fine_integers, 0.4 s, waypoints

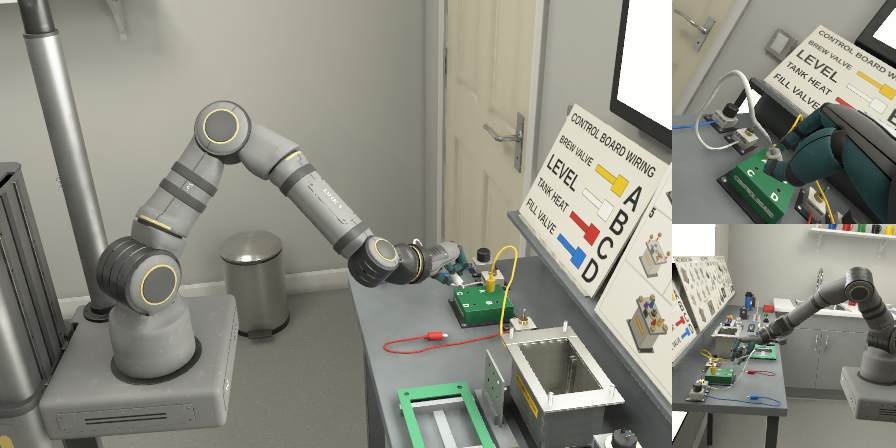R 578 94 79, 37 38 -85, 82 29 49, 4, tips 13 27 104, 13 50 106, 6 37 56. Base. Camera 355 -951 718, 2 90 -45, 100 -5 -6
57849,9436,7928,16099,24409,8219,390,1304,2728,10448,1315,5031,10586,558,3726,5597,0,0,0

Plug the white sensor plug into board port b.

60204,7620,8353,23154,20141,11803,0,1379,3401,10260,1412,4380,10390,556,3722,5603,-4,-6,0
